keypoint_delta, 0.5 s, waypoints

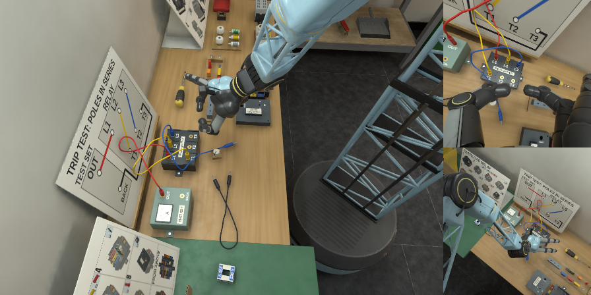R -62 689 549, -63 77 10, -15 -25 96, 23, tips 0 -24 158, 30 125 157, 0 22 160, -30 124 157. Camera 872, 1 85 53, 100 -1 0

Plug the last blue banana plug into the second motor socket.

R496476452622544558618530562t500499500m500500500r500500500
